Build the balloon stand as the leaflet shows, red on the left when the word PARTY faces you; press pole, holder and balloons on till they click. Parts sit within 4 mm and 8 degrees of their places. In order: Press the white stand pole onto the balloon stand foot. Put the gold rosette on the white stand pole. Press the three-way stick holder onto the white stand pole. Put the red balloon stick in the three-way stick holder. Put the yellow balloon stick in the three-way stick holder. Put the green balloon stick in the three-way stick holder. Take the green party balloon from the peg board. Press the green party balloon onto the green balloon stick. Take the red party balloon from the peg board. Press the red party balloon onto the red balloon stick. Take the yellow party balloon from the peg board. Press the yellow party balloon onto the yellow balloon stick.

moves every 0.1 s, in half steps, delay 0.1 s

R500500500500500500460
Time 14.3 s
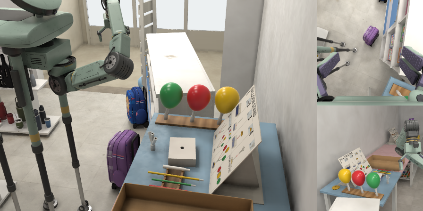C529 R441631665493591540598499521120e458628568

R505504490498504501460
R513510472499510503460
R525518444498520505460
R536524422494528506460
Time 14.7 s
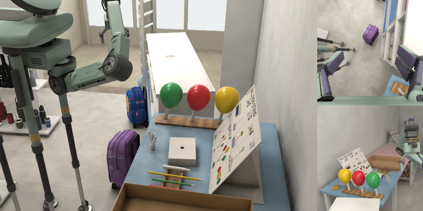C529 R444633660494592540599501514098e456630563

R542530404492532507460
R546532401492534507460e426518412
R547532399492536507460e412508412
R547532399490536508461e400494421
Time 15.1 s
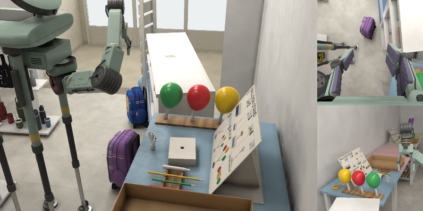C529 R452639642497593536600506492066e447635550

R544532402492534507500e414506437
R546532401492536507500e414500448
R546532401492536507500e417498457
R546530401490536508500e425494467
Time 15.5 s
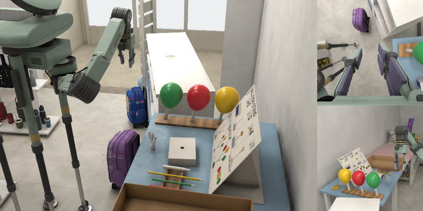C529 R462645621501595532594510467032e428636536

R546530401490536508500e423484474
R547532399492536507500e431486480
R545532399492534507500
R547532399492536507500
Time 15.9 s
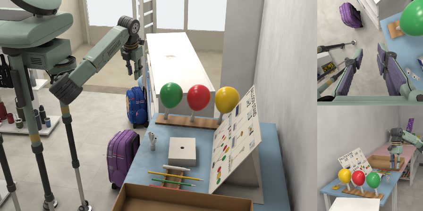C529 R471652601502596526582513444032e413634530

R547532400490536508500
R546532401490536508500
R546532401492536507500
R546532401491536505500
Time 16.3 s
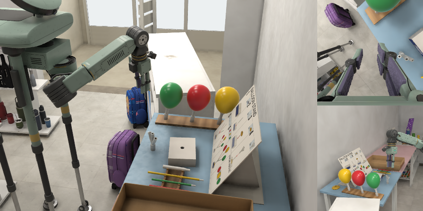C529 R480659580502598521564515425032e407636528

R546532401489536506500
R546530401490536508500
R547530400492534507500
R548532402492534507500
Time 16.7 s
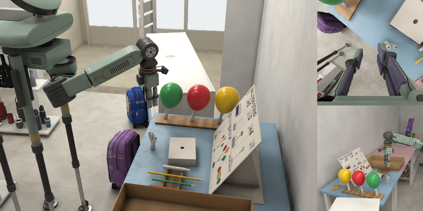C529 R490665559501599515542513410032e407636528

R548534402489536506500
R547532405489536506500
R546530403489534506500
R548530402492534507500
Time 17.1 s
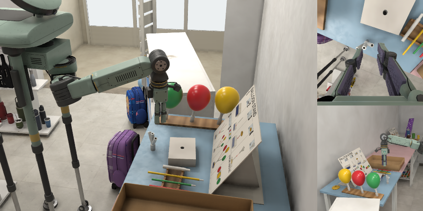C529 R499672539498600510517510402032e412637529

R549532400492536507500
R548532402489536506500
R546532407489534506500
R545528416491530505500
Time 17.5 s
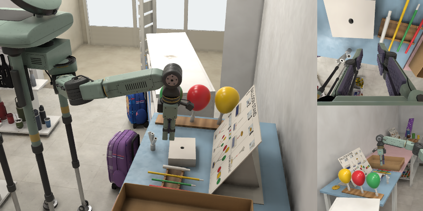C529 R509679516494600505489504401032e428639535

R536522434493524505500
R525514457492516503500
R514506480494508500500
R508502493
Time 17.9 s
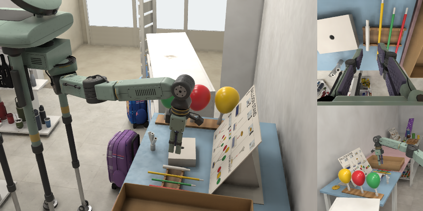C529 R514683505491600503476501403032e439641541

hold
hold
R503500501
hold
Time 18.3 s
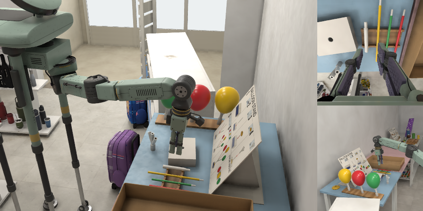C529 R514683505492600502476500403032e439641541

R503504501
R502522506
R501544510
R502572512
R503588514
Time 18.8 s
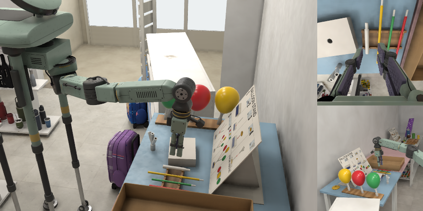C529 R515689506492600502476500403032e437645539

R501590515
R500574511
R498552505
R496534501500500500468
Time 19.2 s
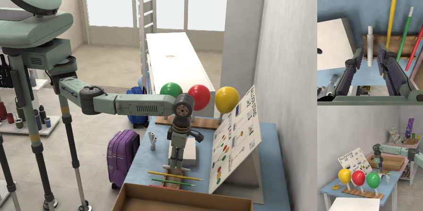C529 R515706509492600502476500403032e434652535

R498516501
R500506500
R500502500
hold
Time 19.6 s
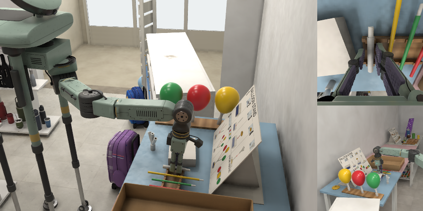C529 R515709509491600502476500403019e434653535

hold
hold
hold
R500482500
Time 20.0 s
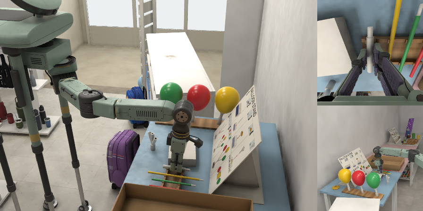C529 R514709509491600502476500403013e433653535

R501464502499502498500
R501450510494504489500
R503450520486510479500
R505454532476516468500
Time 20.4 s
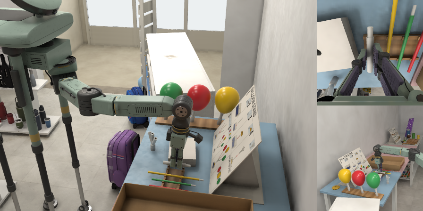C529 R515703510494600500475499403013e431650534

R507460544469520460500
R508466552466522453500
R508472552466522451500e424474482
R509480548466522451500e444480490
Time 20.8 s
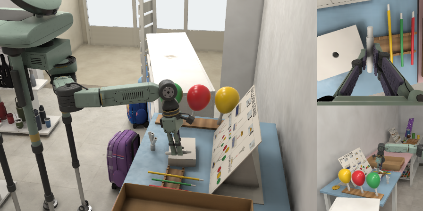C529 R516694519523594475458487410013e410641527

R510486545466524451500e464484496
R508492540466524451500e485490499
R508496535464524451500e504500501
R508498533464524451500
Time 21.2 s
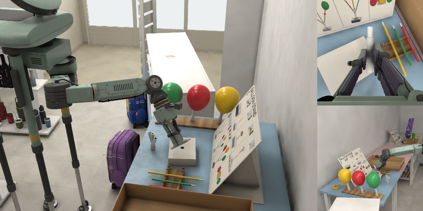C529 R518691528547571448438484423013e406639526

R510494535463524449500
R509490533463524449500
R508488533464524451500e583516524
R507492531465522455500e594496539
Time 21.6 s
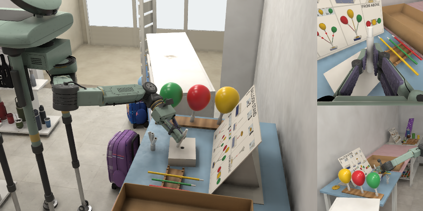C529 R519690535555536425422491438013e418643529

R507500525472518463500e594486549
R503514516481512475500e572484542
R501524508492506488500e547486532
R501518502e524488519
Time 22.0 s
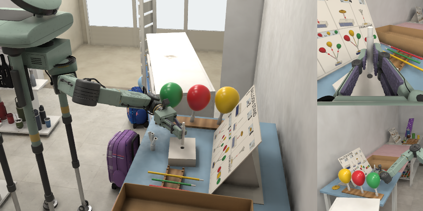C529 R520690540552511415415499447013e431641536

R500508500500502500500
hold
hold
hold
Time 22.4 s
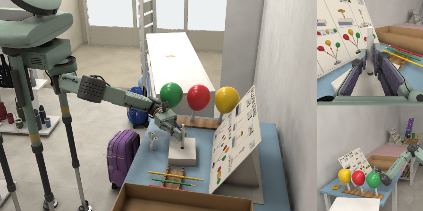C529 R520693540551508415414500448013e434639538

R498500501
R496502499
R497504499
R499506498
R500510500
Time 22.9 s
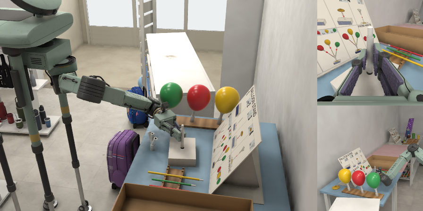C529 R520693540551509415414500448013e434640538

R500510500
R501512502e505500502
R500512500e509494507
R500514500e510490509
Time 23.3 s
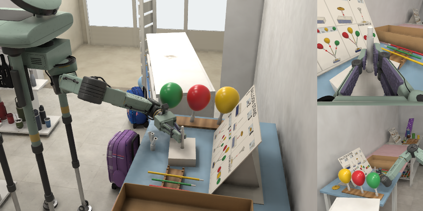C529 R520695540552508415414500448013e435640538

R500510500e507488508
R500510500e506494506
R500510500
R500512500
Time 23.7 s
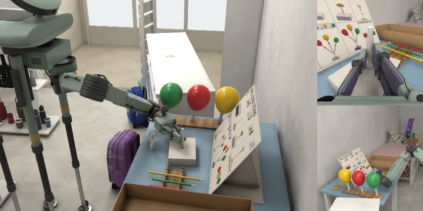C529 R520698540551509415414500448013e437639540

R500512500
R500510500
R500510500
R500510500
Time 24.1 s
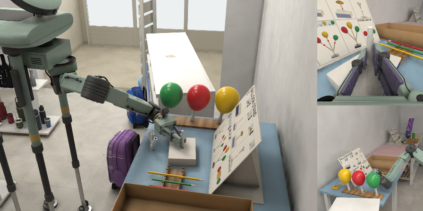C529 R520700540551509415414500448013e438640540

R500508500
R500508500
R500510500
R500514500
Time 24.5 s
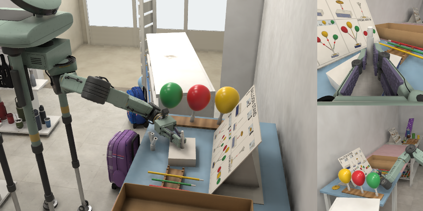C529 R520700540551507414414500449013e438641540

R500516500
R500518500
R499520498
R502502499500500500500
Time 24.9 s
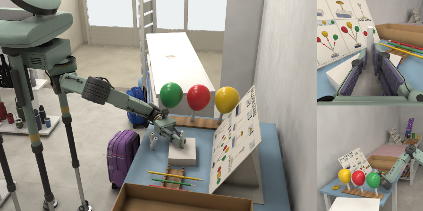C529 R520701540551507414414500449013e439642540

R502502499503500501500
hold
R500502500
hold
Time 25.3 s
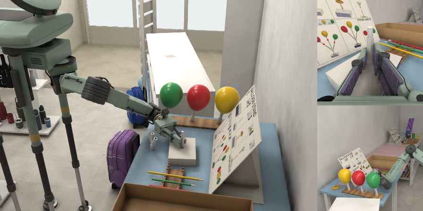C529 R520701540551508414414500449013e438642540

hold
R500500500503500501500
R500498500
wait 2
R498496501500500500519
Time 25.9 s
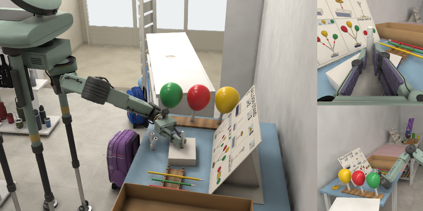C529 R520701540551508415414500449013e438641540

hold
hold
hold
hold
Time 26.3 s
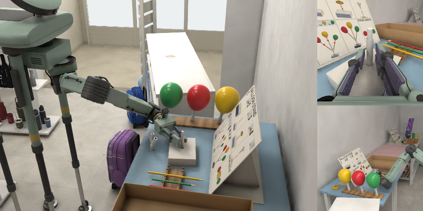C529 R520700540551508415414500449031e438641540

hold
R494500508
R485498524
R477488542
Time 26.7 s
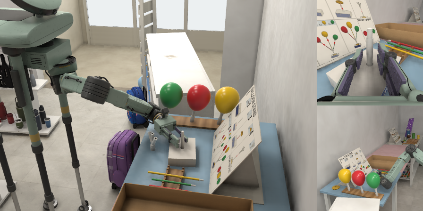C529 R519700541551508414414500449032e438641540

R472470552503500501500e503476509
R476444545506500504500e493446515
R488416526508500506500e472428510
R500396513511500507500e455422505
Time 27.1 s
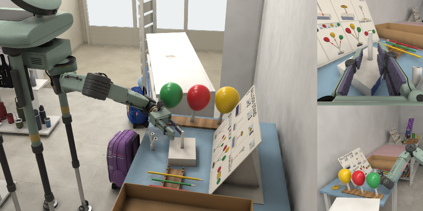C529 R514692550551512415415500448032e436632542

R510392509514498510500e447432500
R518396515517498511500e453470487
R522398520520498514500e467494484
R527402522522498515500e483496493
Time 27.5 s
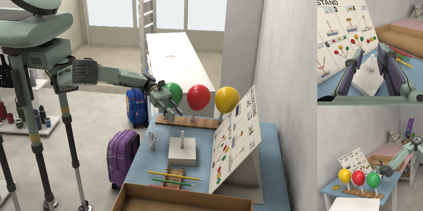C529 R516670553551524418415499447032e427624541

R533398527522498515500e502502499
R532406525519498512500e515502507
R529418522514498510500
R522434515509498507500
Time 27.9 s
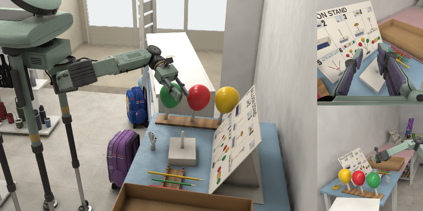C529 R522650558548542423416498446032e428623542

R517454511506500504500
R510474505503500501500
hold
R500496500
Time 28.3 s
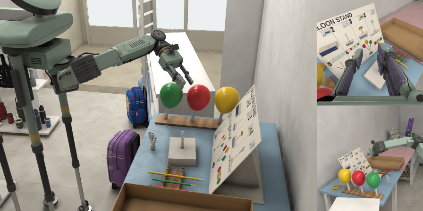C529 R525642560547547425416498445032e430620545

R500498500500500500500
R500500500
hold
hold
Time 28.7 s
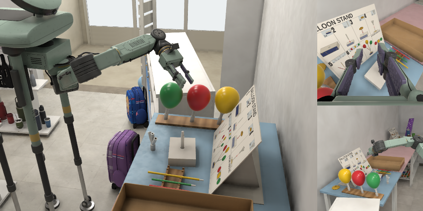C529 R525642560547547425416498445032e430620545

B501500500
B509503500
B524508500
B538512501
B543514501
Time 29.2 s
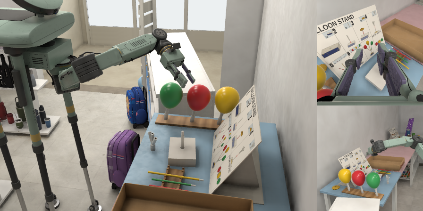C529 R528641560548546425416498445032e434620545

B538512501
B524508500
hold
hold
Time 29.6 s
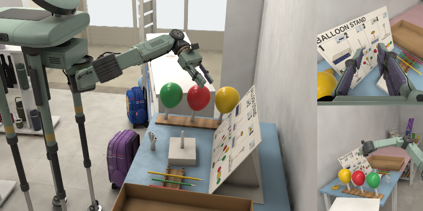C529 R546642561547547425416498445032e451620545

B499499500
B502500500
B504501500
B505502500
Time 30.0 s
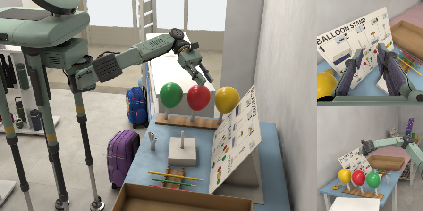C529 R546642561548547425416498445032e450620545

B506502500
B506502500
B507502500
B508503500
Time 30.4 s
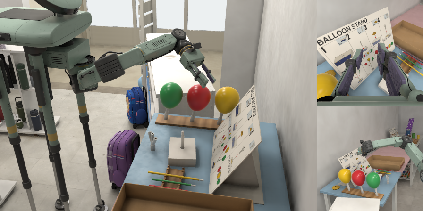C529 R548642561548547425416498445032e453620545

B508503500
B509503500
B509503500
B510503500
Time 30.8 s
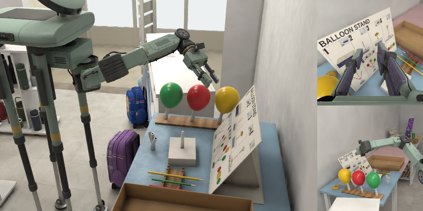C529 R552642561548547425416498445032e457620545

B510503500
B511503501
B511503501
B511504500
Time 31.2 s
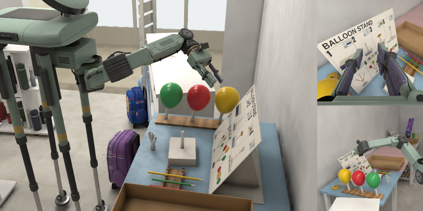C529 R557642561548547426416498445032e462620545

B510504500
B510504500
B511503500
B511503500
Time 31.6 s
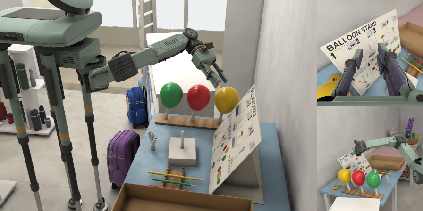C529 R561642562548547426416498445032e466620546

B510503500
B509503500
B509503500
B509503500
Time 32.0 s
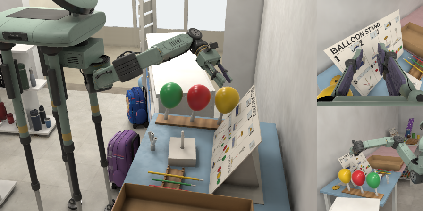C529 R565642561548547426416498445032e471620546

B509503500
B508502500
B507502500
B506502500
